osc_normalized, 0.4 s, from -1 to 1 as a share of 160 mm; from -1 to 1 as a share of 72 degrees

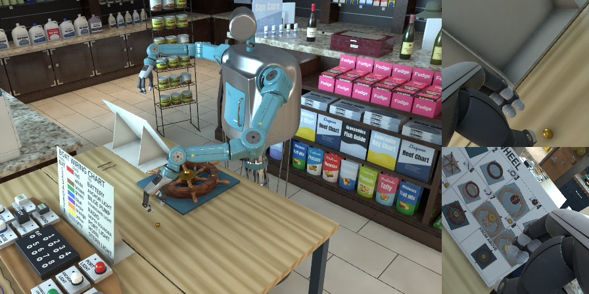R 398 -522 263, 0 0 -100, 83 56 0, 32, tips 15 23 124, 21 71 126, 4 71 125. L 617 316 95, 0 -1 -100, -99 -14 0, 29, tips 16 -25 124, 21 -69 126, 4 -69 125. Base. Camera 891 1546 991, -36 -81 -47, -91 42 -3

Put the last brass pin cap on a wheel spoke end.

[0.000, 0.000, 0.000, 0.000, 0.000, 0.000, 0.33, 0.000, 0.000, 0.000, 0.000, 0.000, 0.000, 0.000, 0.000, 0.000, 0.030, 0.015, -0.138, 0.001, 0.004, 0.013, 0.39, 0.000, 0.000, 0.000, 0.000, 0.000, 0.000, 0.000, 0.000, 0.000, 0.000, 0.000, 0.000]
